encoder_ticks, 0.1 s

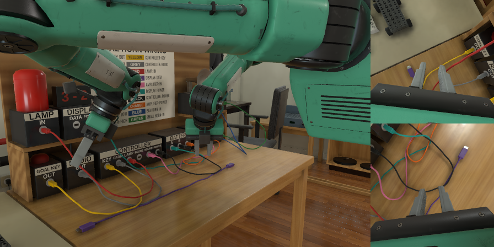R joints 91 4 -114 106 -110 94 -26, 488 0 88, 34 -37 -86, -74 -67 0, 27. L joints 97 63 -113 120 -124 87 -63, 541 398 145, 29 42 -86, 82 -57 -1, 27. Torso joints 656. Base. Camera -100 724 359, 66 -72 -19, -74 -68 0
3086,2093,753,3255,795,3116,1749,27,3149,2761,764,3412,637,3041,1336,27,656,0,0,2048

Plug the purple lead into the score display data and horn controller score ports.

3080,2134,758,3262,830,3142,1818,27,3105,2732,759,3392,633,3069,1446,27,656,0,0,2048
